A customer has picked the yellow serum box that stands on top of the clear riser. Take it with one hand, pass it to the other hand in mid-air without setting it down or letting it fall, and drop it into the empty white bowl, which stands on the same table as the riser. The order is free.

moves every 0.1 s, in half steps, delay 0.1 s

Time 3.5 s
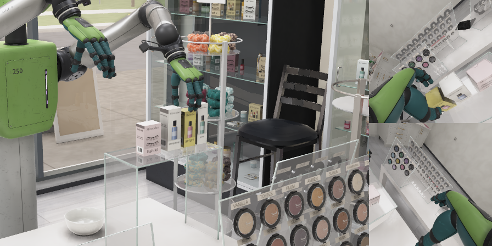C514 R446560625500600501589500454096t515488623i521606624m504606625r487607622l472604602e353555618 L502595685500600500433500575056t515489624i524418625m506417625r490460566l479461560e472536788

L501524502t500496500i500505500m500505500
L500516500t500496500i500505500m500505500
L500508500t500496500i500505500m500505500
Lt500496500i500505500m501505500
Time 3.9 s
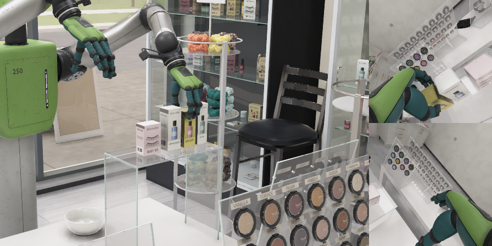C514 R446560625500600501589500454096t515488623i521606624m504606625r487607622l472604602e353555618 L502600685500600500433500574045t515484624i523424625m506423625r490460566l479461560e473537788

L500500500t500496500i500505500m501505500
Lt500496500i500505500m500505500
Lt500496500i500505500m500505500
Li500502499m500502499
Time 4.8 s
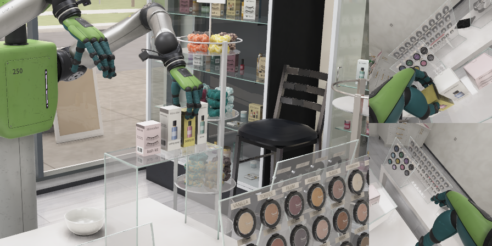C514 R446560625500600501589500454096t515488623i521606624m504606625r487607622l472604602e353555618 L502600685500600500433500574035t515479624i523429625m506429625r490460563l479461557e473537788

Rt500506501i500494501m500494500r500494500l500496502 L500484500m500511497l501500498
Rt500511501i500489501m500488500r500488500l500491504 L500460500r500500497l500500498
R500500507505500497500t500511501i500488501m500488500r500488500 L500434500
R502502518512502492500t500512500i500489500m500488500r500488500 L500414500t502478494i499511497r500499497l500500498
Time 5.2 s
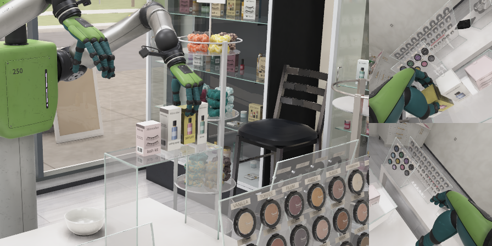C514 R446560625500600501589500454091t515494624i521599625m504601625r488601622l472600604e353555618 L502596685500600500433500575034t515479624i523430626m506429625r490460560l479460555e472536788

R504504528520504490500t500507501i500497500m500499500r500494500l501495502 L503402501e490486499
R505502537526504488500t501522500i500490501m500495500r500496500l501495503 L503398501r500499498l500499498e499500496
R507502541526504485500t500502500i500498500 L499408503498498504500e502502499
R506506542528504484500t500513499i500493500m500495500r500499500 L496424505494498509500e499498503
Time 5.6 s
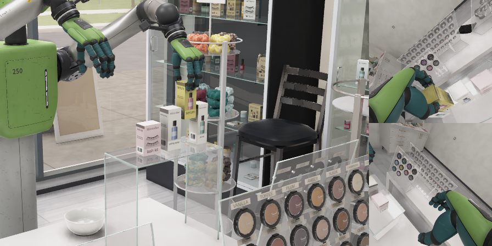C514 R447560632508599514587500451068t515507625i521589626m504592625r488590622l473593608e352558617 L502576685500600500434500575034t515479624i524430626m506429625r490459558l479460552e470533789

R505504537530504483500t499491499i500502499m500499500r500499500 L494446506485496514500r500499499l500499499
R507504536531504485500 L493466507480494520500
R507506536531504485500t500491500 L491480508476494525500
R506504534528504484500 L489486509476494525500r499498499
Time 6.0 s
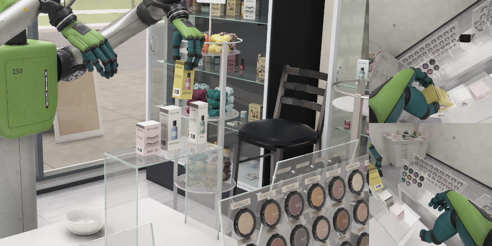C514 R449561641520592534586500449063t515509624i521587625m504588625r488589622l473591609e350564615 L500563686490599490431500573034t515479624i524430626m506429625r490458556l478459551e470534791

R505504533528504484500 L488488510476494525500
R505506533530504483500 L486492512476494525500
R507506529531504485500 L483494511474494526500
R506506527529504486500 L482494509473494525500
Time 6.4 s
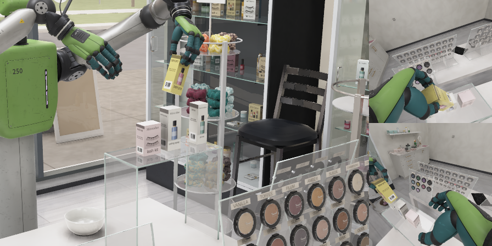C514 R451561649532579552584501446068t515505625i521588625m504588625r488589622l473591609e347571613 L497560688472592471428499569034t515479624i524430626m506429625r490457555l478458551e473539800

R506506527528504484500e480528494 L482496512476494525500
R505506526530506483500 L480498513476494525500
R504506524528504484500 L479500511476494525500e500524543
R505506523528504484500 L479502511474494526500e497522543
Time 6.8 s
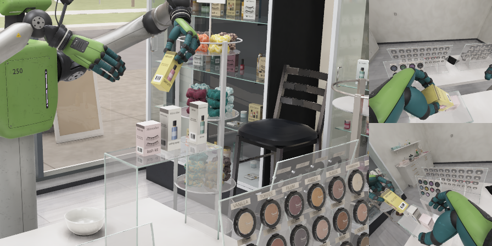C514 R452562656543561566582504444068t515505625i521588625m504588625r488589622l473591609e343578612 L492558689457577454425498566034t515479624i524430626m506429625r490457555l478458551e474545809

R506506520531504485500 L479502511474494526500
R506506520531504485500 L477504513476496525500
R506506520528504484500 L478506510475496524500e493524540
R505506518528506484500 L478508510473494525500e492520539
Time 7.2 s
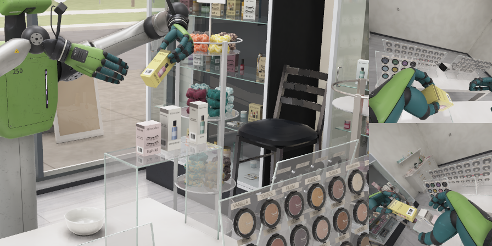C514 R454562661551540576581507442068t515505625i521588625m504588625r488589622l473591609e340586611 L487558691446558439423495564034t515479624i524430626m506429625r490457555l478458551e473551818

R505506516528506484500 L477506513474494526500
R507504514528504484500 L479508511476494525500
R507506514530504483500 L479508509476494525500
R506506513530504483500 L479510509476494525500
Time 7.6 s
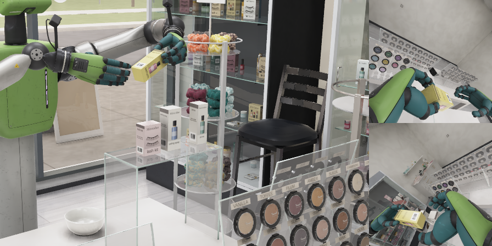C514 R455562665558517580580509441068t515505625i521588625m504588625r488589622l473591609e339593612 L482559693440534427421492561034t515479624i524430626m506429625r490457555l478458551e472556826

R503504512525504486500 L483508506478496521500
R504504509521502489500 L487506506482496519500
R503502505514502493500 L491504504487498513500
hold
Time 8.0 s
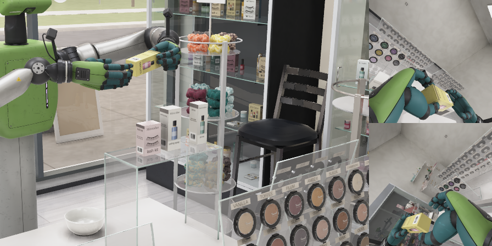C514 R456562667560495580580512441068t515505625i521588625m504588625r488589622l473591609e339603614 L478560694439511421420488559034t515479624i524430626m506429625r490457555l478458551e471563831

L500500500
hold
Ri500499500m500499500l500499500
R505502508501500497500t500505500i500494500m500495500r500495500l500494501
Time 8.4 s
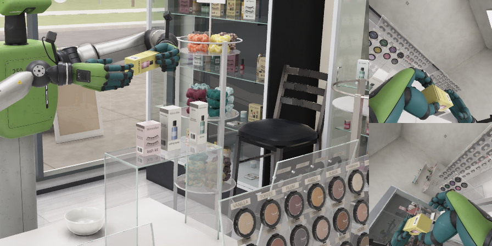C514 R457562667561492579579513440068t515505625i521588625m504588625r488589622l473591609e340604614 L478560695439508421421487560034t515479624i524430626m506429625r490457555l478458551e471564831

R513506520501498494500e519514507
R524506537501498494500i500495500m500495500r500495500l500495500e539518513
R533500547t500504500i500495500m500495500r500495500l500496500
R533498547t500504500i500495500m500495500r500495500l500497500
